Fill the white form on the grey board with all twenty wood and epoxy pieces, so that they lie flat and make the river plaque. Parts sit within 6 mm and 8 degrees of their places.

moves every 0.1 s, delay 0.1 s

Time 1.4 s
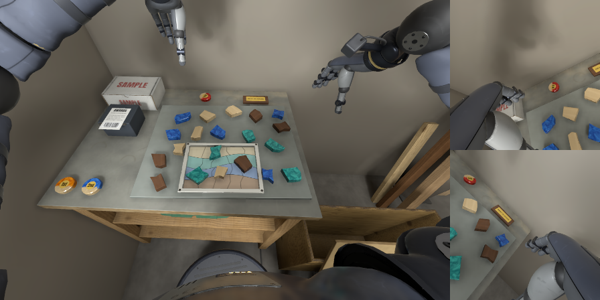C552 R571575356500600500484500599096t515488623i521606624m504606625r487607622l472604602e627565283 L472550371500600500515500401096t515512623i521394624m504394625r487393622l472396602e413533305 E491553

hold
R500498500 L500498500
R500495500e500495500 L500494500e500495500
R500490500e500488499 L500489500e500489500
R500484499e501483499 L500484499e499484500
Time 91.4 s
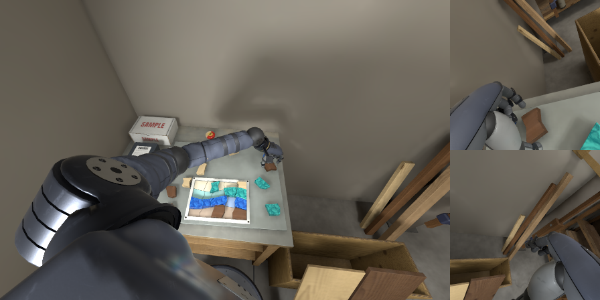C550 R638576258500600500565500576096t515488623i521606624m504606625r487607622l472604602e619566168 L555669374500600499405499469041t515492625i515415625m507457574r490460566l479461560e461610333 E540550

L502501503501499500500
hold
hold
L500506500500499500500
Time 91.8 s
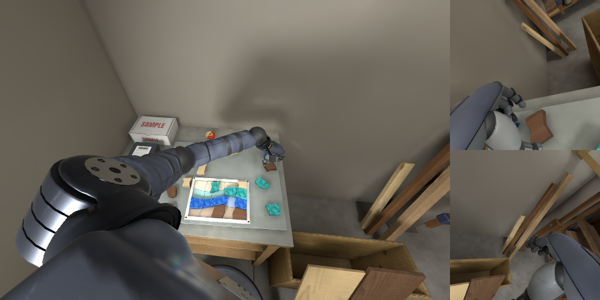C550 R638575258500600500565500576096t515488623i521606624m504606625r487607622l472604602e619566168 L556669375500600500405500468041t515492625i515415625m507457574r490460566l479461560e463610333 E540550

L500512500
L500515500
L499515500t500497500i500503500
L499511499
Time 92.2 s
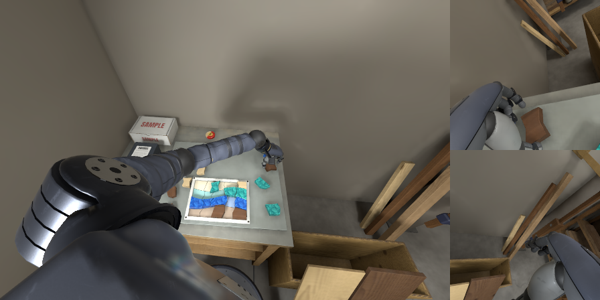C550 R638576258500600500565500576096t515488623i521606624m504606625r487607622l472604602e619566168 L556675375500600500406500467040t515491625i515416625m507457574r490460566l479461560e464611332 E540550

L500507499t500492500i501509500m500500498r500500498l500500498
L500503500t500496500i500505500m500500501r500500501l500500499
Lt500497500i500505500r500500501l500500501
Lt500500499i500502500l500500501
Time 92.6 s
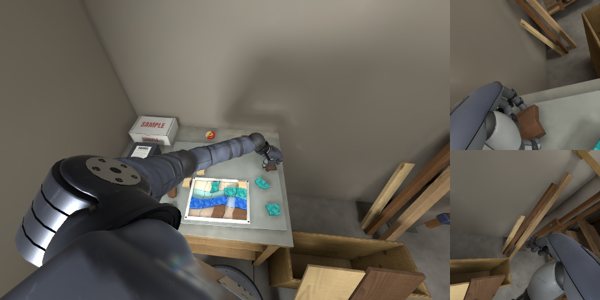C550 R638576258500600500565500576096t515488623i521606624m504606625r487607622l472604602e619566168 L556677375500600500405500467032t515486625i515422626m507457574r490460566l479461559e465612331 E540550

Lt500492499i501509499m500500499r500500499l500500499
Lt501484498i502516497m500500497r500500497l501500497
L500499500t501480497i502519496
L500493500m500500497r500500497l501500497
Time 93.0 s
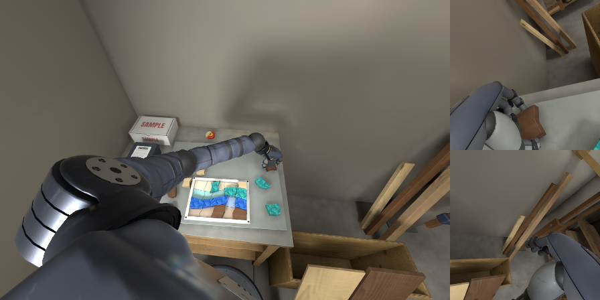C550 R638576258500600500565500576096t515488623i521606624m504606625r487607622l472604602e619566168 L556677375500600500405500467030t515485624i516424625m507457572r490460564l479461558e465612331 E540550

L499486500t501479496i502521495m500500497r500500497
L494482495500497500500m500500497r500500497l500500498
L488483487500492500500i502521496m500500497r500500497l500500498
L479489476500487500500
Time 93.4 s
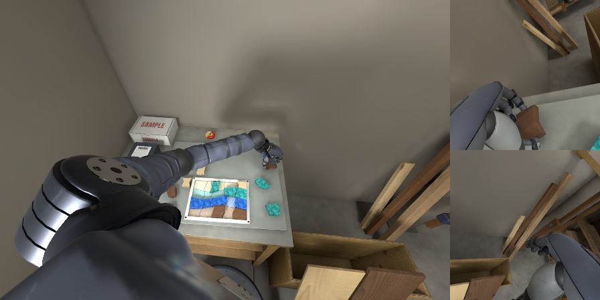C550 R638576257500600500565500576096t515488623i521606624m504606625r487607622l472604602e619566168 L553670372500600500407500462029t515485624i515424625m507457568r490460560l479461554e459612331 E540550

L471495468500482500500m500500497r500499497l500499498
L465498463500479500500
L463499461500478500500i502521495m500500497l500499498
L463500460500477500500m500499498r499499499l500499499
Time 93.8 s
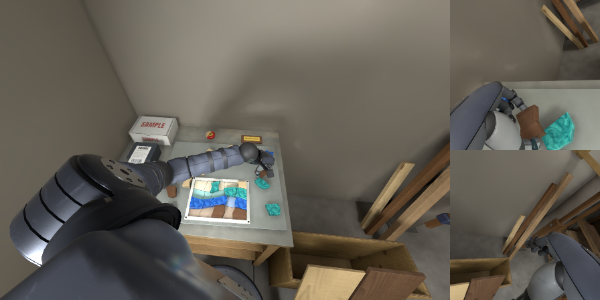C550 R638576258500600500565500576096t515488623i521606624m504606625r487607622l472604602e620566168 L539668357500600500422500437029t515485624i515424626m507457565r491459558l479460552e442619321 E540550

L463501460500476500500
L463501459499476500500
L463501459499477501500m500499499r500499499l500499499
L463501459500477501500e479507460
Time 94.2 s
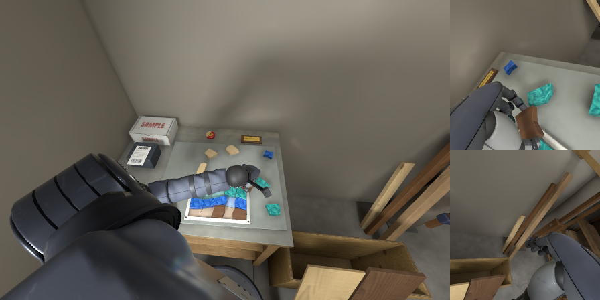C550 R638576258500600500565500576096t515488623i521606624m504606625r487607622l472604602e619566168 L523668340501600500449500414029t515485624i515425625m507456563r490459557l478459551e430624304 E540550

L463502460500477501500
L464504462499478501500
L467505464499480501500
L476507472500485501500
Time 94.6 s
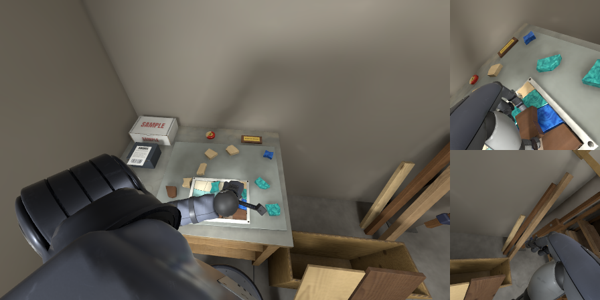C550 R638576258500600500565500576096t515488623i521606624m504606625r487607622l472604602e619566168 L508669324501600500479500402030t515485624i515425625m507455563r490458556l478458551e422626286 E540550

L484508482500490501500
L492505491499495501500
hold
L500501500
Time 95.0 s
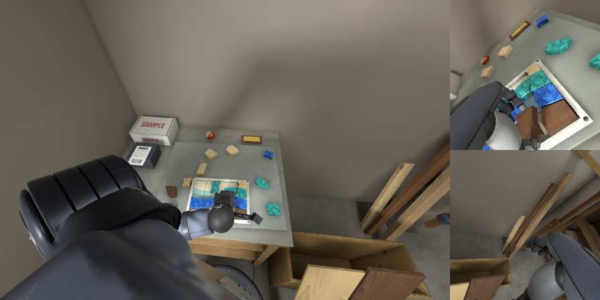C550 R638576258500600500565500576096t515488623i521606624m504606625r487607622l472604602e619566168 L503671319500600500489500401030t515485624i515425625m507455563r490458556l478458551e420626279 E540550

hold
hold
L502502500500502500500e500500505
L504504500500503500500e500499506
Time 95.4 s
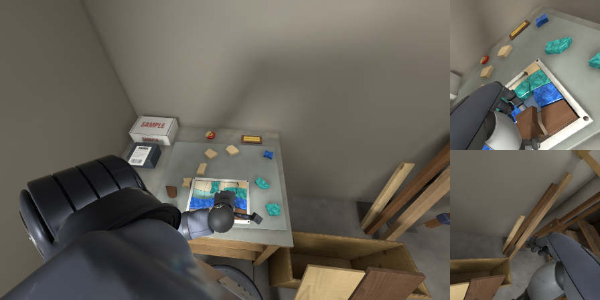C550 R638576258500600500565500576096t515488623i521606624m504606625r487607622l472604602e619566168 L503671319500600500488500401030t515485624i515425625m507455563r490458556l478458551e420626279 E540550

L503504500500503500500e500499504
L501504500
L500505500
L500505500
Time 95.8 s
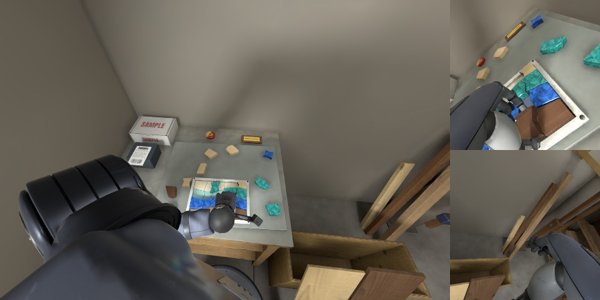C550 R638576258500600500565500576096t515488623i521606624m504606625r487607622l472604602e619566168 L504674319500600500485500401030t515485624i515425625m507455563r490458556l478458551e420625281 E540550

L500505500
L500505500
L500506500
L500505499
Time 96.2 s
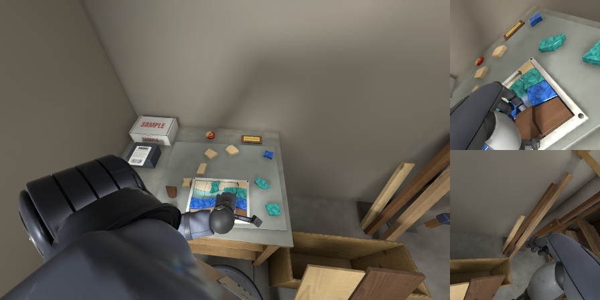C550 R638576258500600500565500576096t515488623i521606624m504606625r487607622l472604602e619566168 L504676319500600500485500401030t515485624i515425625m507455563r490458556l478458551e420625281 E540550

L500503499
hold
hold
Lt501487499i501514498r500499500
Lt500497500i500503500r500499500
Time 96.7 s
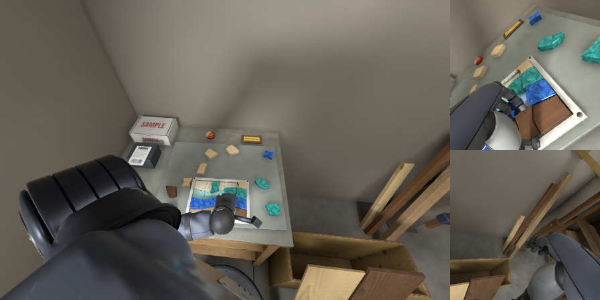C550 R638576258500600500565500576096t515488623i521606624m504606625r487607622l472604602e619566168 L504677319500600500485500401030t515485624i515425625m507455563r490458556l478458551e420626280 E540550

Lt500501500i500499500r500501500
Lt500502500i500498500r500501500
Lt500504500i500497500
Lt500505500i500497500
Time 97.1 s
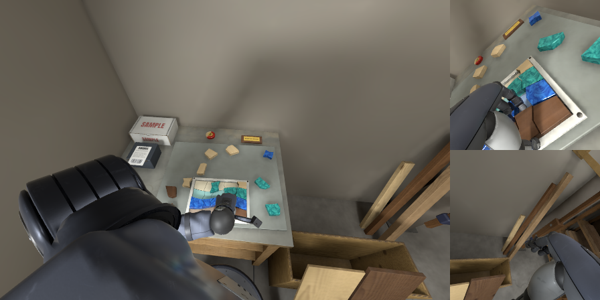C550 R638576258500600500565500576096t515488623i521606624m504606625r487607622l472604602e619566168 L504677319500600500485500401032t515486624i515422626m507455563r490458556l478458551e420626280 E540550

Lt500505500
Lt500504500
L500498500i500499500m500500501
L500491500t500499500m500501503r500501502l500501501
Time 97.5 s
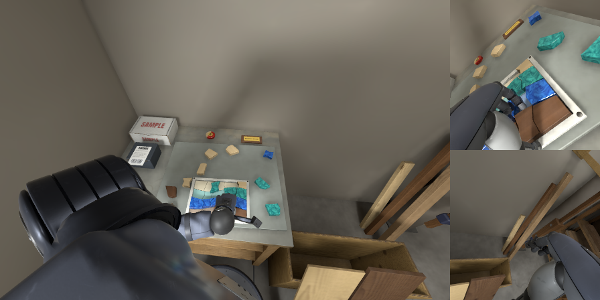C550 R638576258500600500565500576096t515488623i521606624m504606625r487607622l472604602e619566168 L504677318500600500485500401039t515491624i515419626m507455563r490458556l478458551e420626280 E540550

L499484502500501500500t500494500i500505500m500501511r500501510l501503509
L496481506500507500500
L494482511500515500500t500495500i500505500
L490488518500524500500t500496500i500503500e468471541
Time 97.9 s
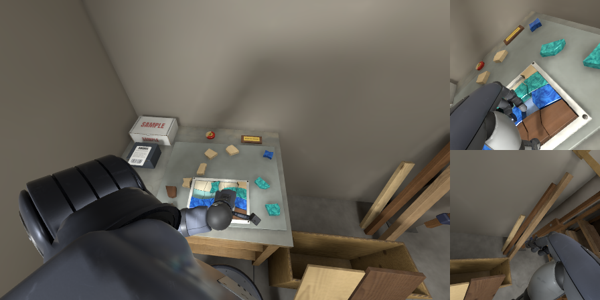C550 R638576258500600500565500576096t515488623i521606624m504606625r487607622l472604602e619566168 L503669321500600500474500403030t515485624i515424626m507456574r490460566l479461559e416622286 E540550

L486495525500532500500t500496500
L484499529500537500500t501500500i500502500
L483500530499540500500t501495500i501507499r500500499l500500499
L484500529499541499500t500498500i500500499r500501500l500499500
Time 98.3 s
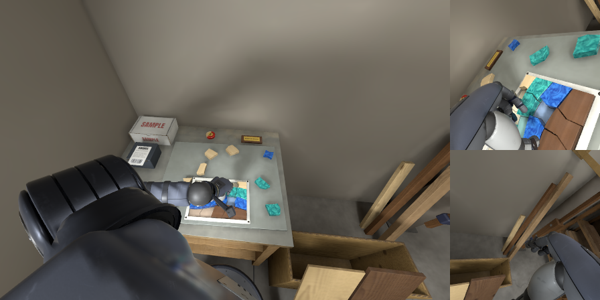C550 R638576258500600500565500576096t515488623i521606624m504606625r487607622l472604602e620566168 L497668332499600500429499430025t515482624i515428625m507456574r490459566l479461559e401600309 E540550

L485500528499538499500i500498500
L487500524500530499500l500500501
L489500520500524499500
L490502516500521500500
